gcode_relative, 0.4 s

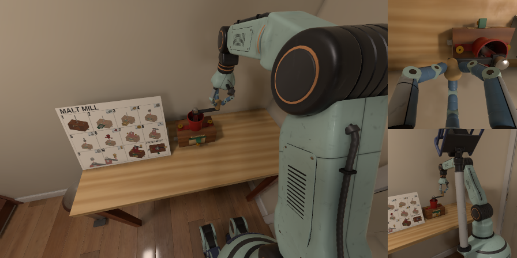R 527 -11 1035, 0 3 -100, 51 86 3, 24, tips 0 -19 145, 17 11 146, -18 11 145. Base. Camera 51 196 1458, 62 -12 -77, -19 -98 0

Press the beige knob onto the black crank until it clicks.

G91 G1 X0.2 Y0.6 Z-3.1 A0.0 B0.0 C0.0 S9.7
M100 (thumb) 0.0 -0.7 0.1
M100 (index) 0.5 1.2 -1.0
